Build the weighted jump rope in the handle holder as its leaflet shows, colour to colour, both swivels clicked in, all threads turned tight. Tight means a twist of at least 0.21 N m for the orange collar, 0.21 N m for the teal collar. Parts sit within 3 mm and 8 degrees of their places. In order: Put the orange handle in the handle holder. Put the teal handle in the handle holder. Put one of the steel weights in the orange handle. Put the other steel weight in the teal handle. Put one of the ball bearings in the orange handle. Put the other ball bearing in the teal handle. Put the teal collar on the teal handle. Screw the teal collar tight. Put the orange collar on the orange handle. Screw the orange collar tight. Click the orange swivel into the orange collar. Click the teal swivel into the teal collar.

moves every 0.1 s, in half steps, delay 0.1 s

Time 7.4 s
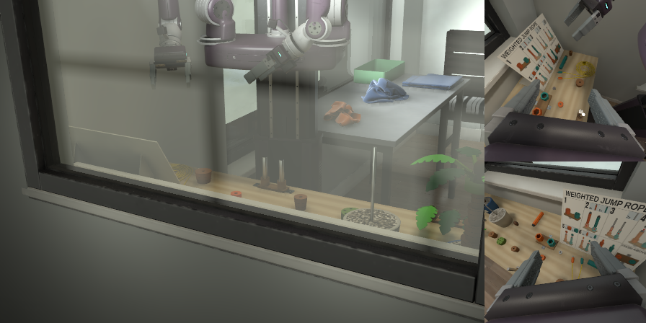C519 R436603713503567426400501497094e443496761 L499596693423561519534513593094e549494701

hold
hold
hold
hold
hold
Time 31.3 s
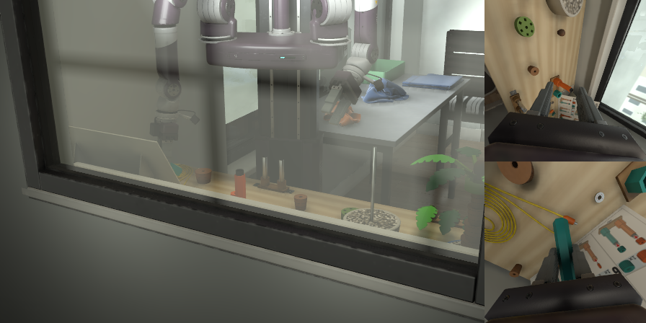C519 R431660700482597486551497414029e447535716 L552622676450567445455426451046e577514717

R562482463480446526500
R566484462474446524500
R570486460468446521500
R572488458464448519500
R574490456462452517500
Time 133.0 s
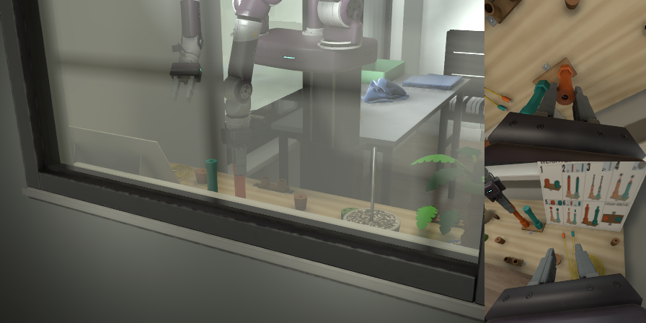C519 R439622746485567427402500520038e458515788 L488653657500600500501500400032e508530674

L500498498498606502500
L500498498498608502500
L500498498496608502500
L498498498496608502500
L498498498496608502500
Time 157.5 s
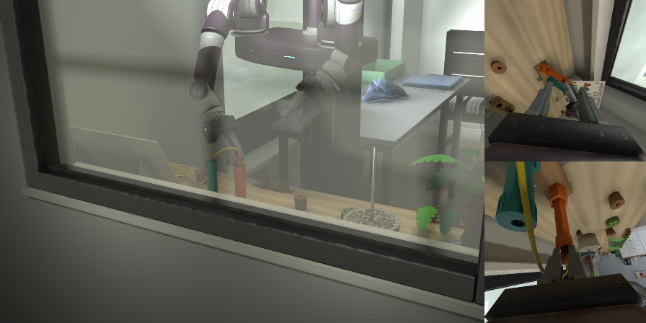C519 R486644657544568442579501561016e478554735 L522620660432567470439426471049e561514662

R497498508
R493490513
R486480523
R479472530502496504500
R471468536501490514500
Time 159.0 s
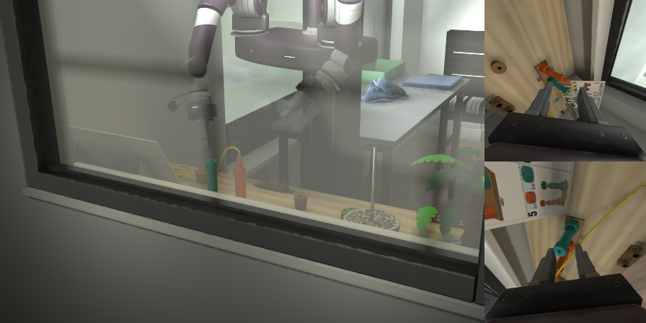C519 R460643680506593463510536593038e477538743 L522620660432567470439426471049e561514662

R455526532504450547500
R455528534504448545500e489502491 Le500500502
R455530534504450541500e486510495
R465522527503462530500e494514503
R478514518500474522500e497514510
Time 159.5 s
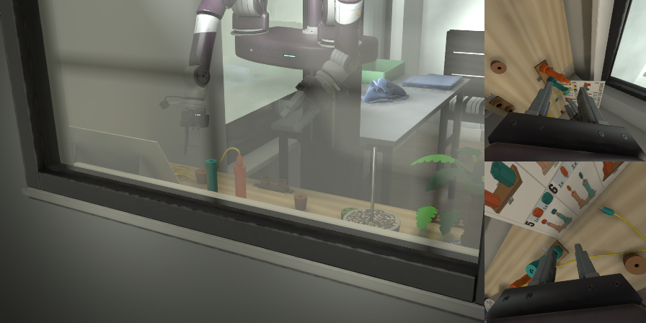C519 R448651688485592465455526586038e475541743 L522620660433567470439426471049e561514663

R483512515501480516500e499514510 Le501502492
R482514517503482514500
R476512516503482516500e485504493
R476518518498474518500e477506492
R470526523496460524500
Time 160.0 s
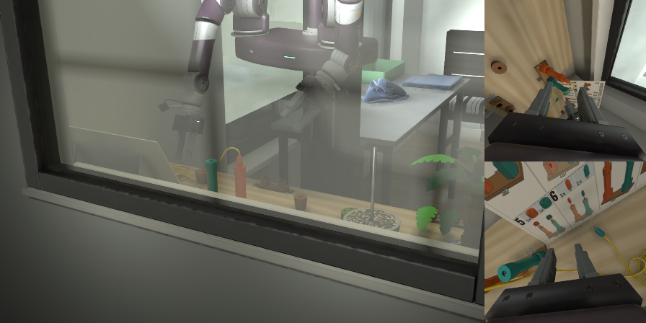C519 R442655691477590462435515575038e472544744 L522620660432567470439426471049e561514661

R461534531496452526500
R457534532492450523500
R457536532490452519500
R459536532489456515500
R463534531489464509500
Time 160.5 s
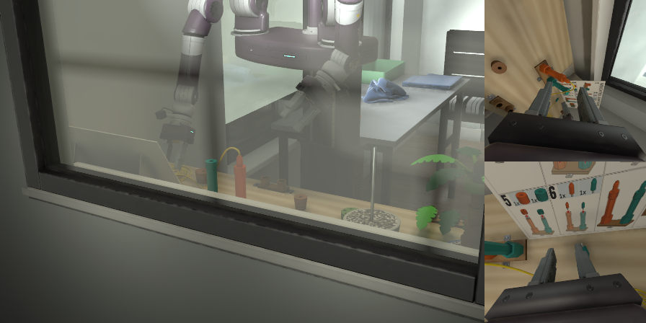C519 R431665698480582447408502538038e459554749 L522620660432567470439426471049e561514661

R467534529491472505500
R474526524494484501500
R482518518498492500500
R489510511500498502500
hold
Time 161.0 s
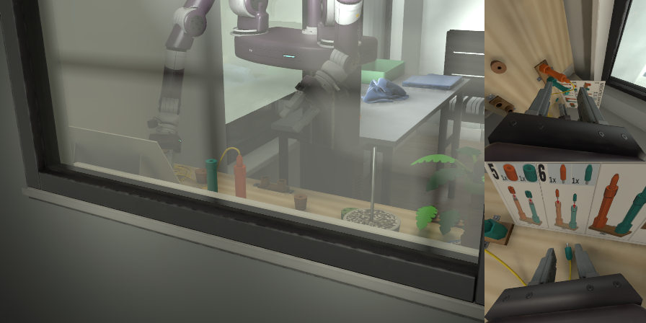C519 R423673704489579440402501520038e450562754 L522620660433567470439426472049e561514661

hold
R502498502
hold
hold
R500506498
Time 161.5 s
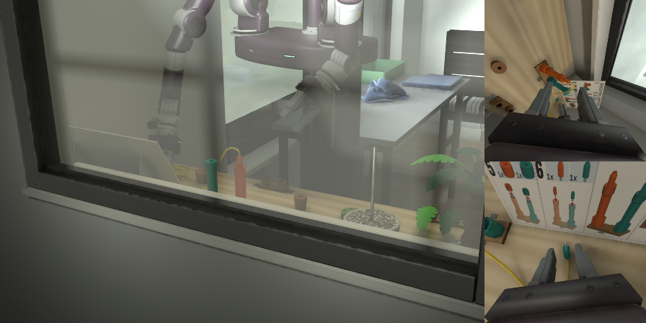C519 R423673705488579440402500520038e450563754 L522620660433567470439426471049e561514661

R500516496
R501530494500502500500
R501538490
R503538494500502500500
R502530500
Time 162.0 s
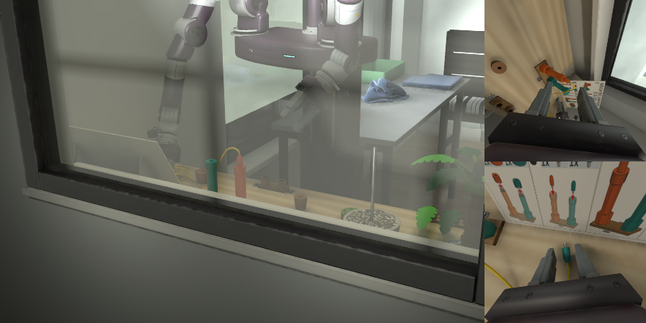C519 R423681702487579440402501521038e451571752 L522620660433567470439426471049e561514661

R502522502
R500512502
hold
R500500502500502500470
hold
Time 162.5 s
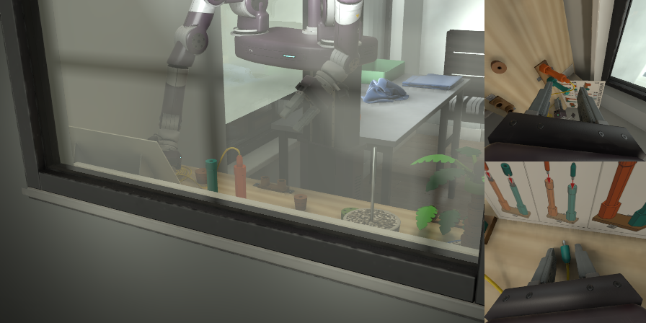C519 R423685702487579440402501522017e451575753 L522620660433567470439426471049e561514661

hold
hold
hold
R500490502
R502482500
R504470500497506494500
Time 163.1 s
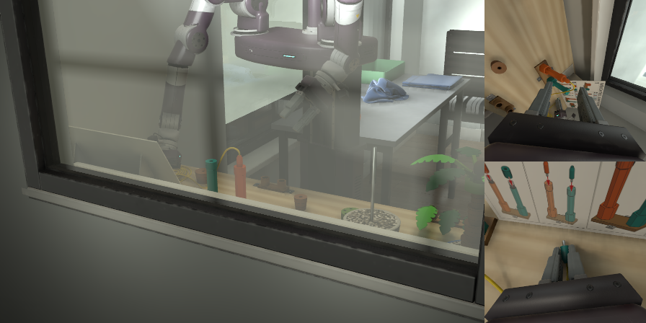C519 R423683702487579440403500522015e451573752 L522620660433567470439426471049e561514661

R506460499495516488500
R509454495492526479500
R511450491489536471500
R513450491487542463500
R515452489486546459500
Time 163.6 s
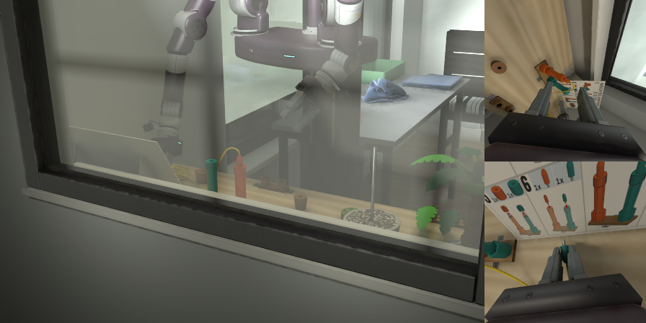C519 R425671700487577437415524547016e451561751 L522620660432567470439426471049e561514661

R517452485486546459500
R519452486486546457500
R521454486486546457500
R524456484486544455500
R526458480486542455500
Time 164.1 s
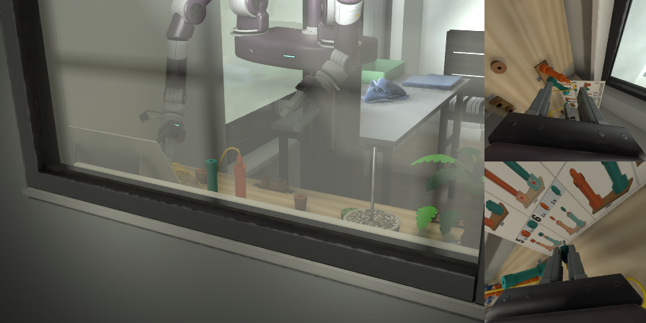C519 R431658696489573432460559570015e451550748 L522620660432567470439426471049e561514661

R528458478488542455500
R530460479488542453500
R532462479488540451500
R534466477488538451500
R534468475490538451500
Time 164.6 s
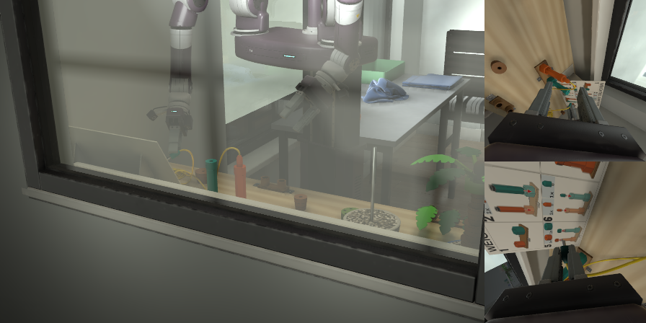C519 R439648690494569428519572567015e454541743 L522620660433567470439426471049e561514661

R537470473491538449500
R539474473492536449500
R541476472493536447500
R541478472493534447500
R541482472495534447500
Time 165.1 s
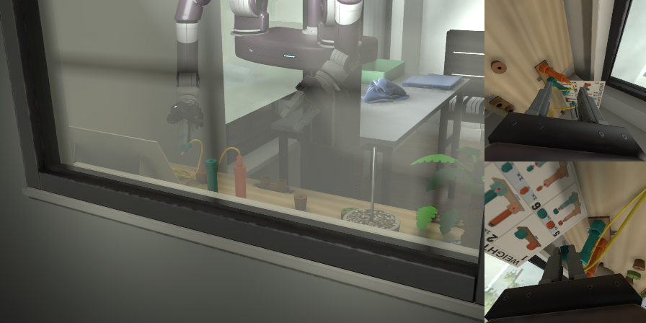C519 R450641681501565424572552546015e458536737 L522620660433567470439426471049e561514661

R543484472497534446500
R543488472499532446500
R543490472500530450500
R541492474500524458500
R536492475499518468500
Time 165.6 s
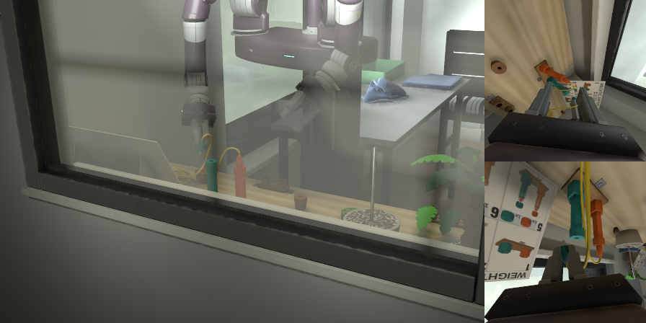C519 R461638673509562422598510519016e464535730 L522620660433567470439426471049e561514661

R528496482500512480500
R517498491501506490500
R508498497
R502498502500500498500
hold
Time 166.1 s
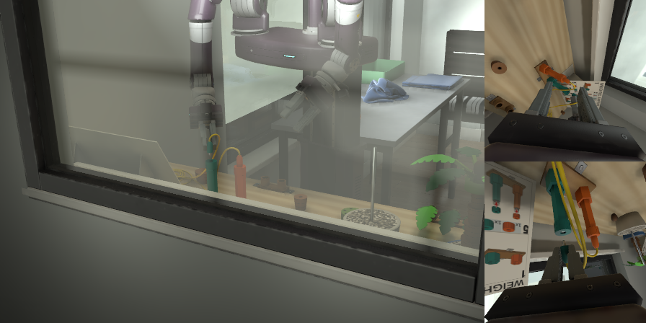C519 R466638669511562422599500513016e466535728 L522620660432567470439426471049e561514661

hold
hold
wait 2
R502502502 Le499500510
R502508504498500502500
R502512504
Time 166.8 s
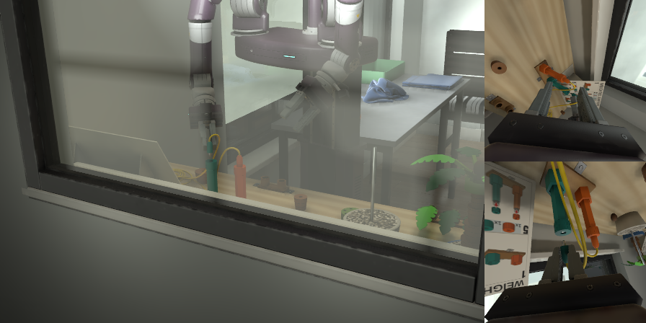C519 R466639669511561422599500514016e466536728 L522620660432567470439426471049e561514662

R502516504
R502518504
R502518502
R500516502
R499518506
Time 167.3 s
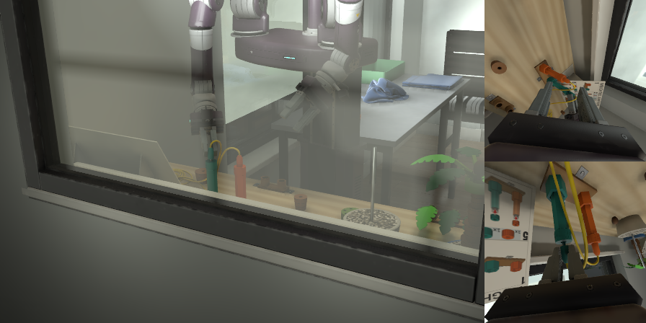C519 R466643669511560421599501514016e466541727 L522620660432567470439426471049e561514662

R500520502
R502522504
R502524504
R501526506
hold
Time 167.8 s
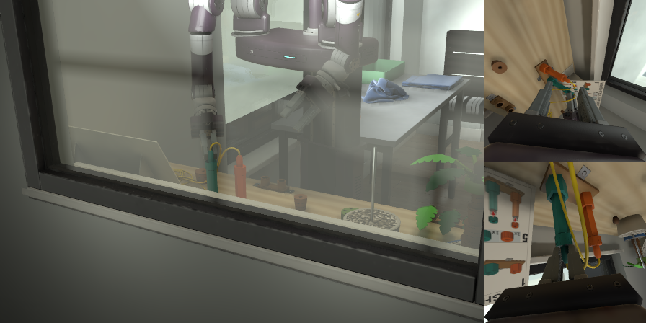C519 R466645669510558419599501514016e465544727 L523620660432567470439426472049e561514662

R501524506
R502512504
R502502504
R500494502
R500488504
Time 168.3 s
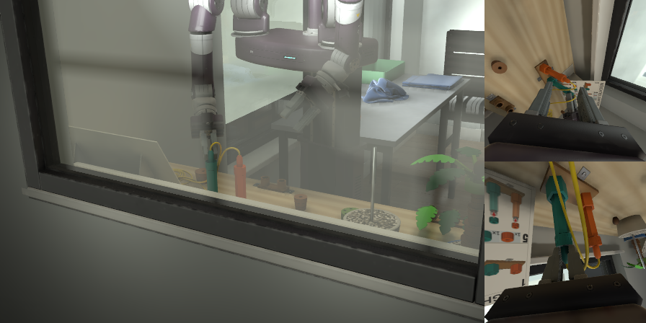C519 R466645670510560421599501514016e466542727 L522620660433567470439426471049e561514662

R502488504
hold
hold
hold
hold
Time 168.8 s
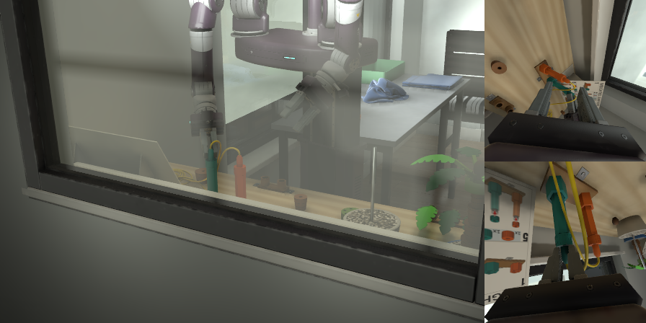C519 R466644670510561421599501514015e466541727 L522620660432567470439426471049e561513662

hold
hold
R500498504
R500500504
R500502504500500500517
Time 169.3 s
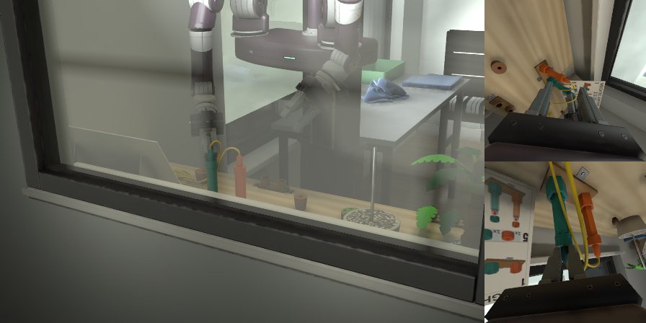C519 R466644670510561421599501514015e466541727 L522620660432567470439426471049e561514662

R499500508
R499496514
R498486522
R497474534500500500527
R495462552
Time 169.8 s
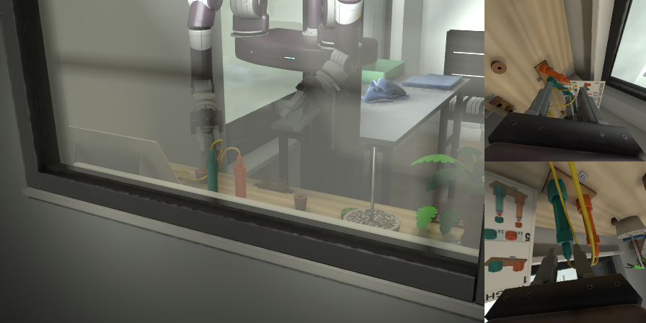C519 R465641674510561421599501513059e465538730 L522620660432567470439426471049e561514662

R494452564
R492444572
R491442574
R492448568
R493454560
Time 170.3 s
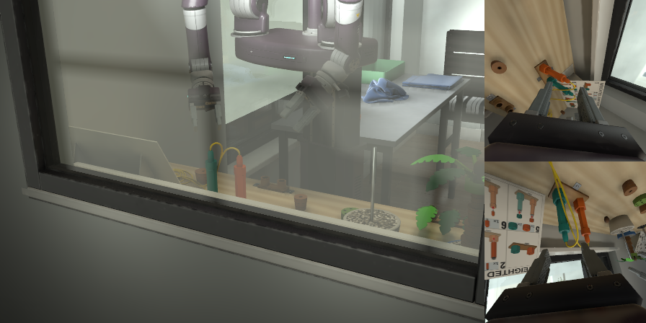C519 R463627693510561422599501513059e460523742 L522620660432567470439426471049e561514662

R496466544
R500480526
R501490514
hold
hold
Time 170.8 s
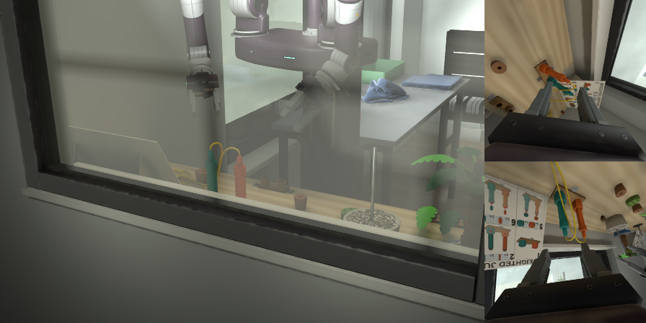C519 R462622699510561422599501514059e458518747 L522620660432567470439426471049e561514662

hold
hold
hold
hold
hold
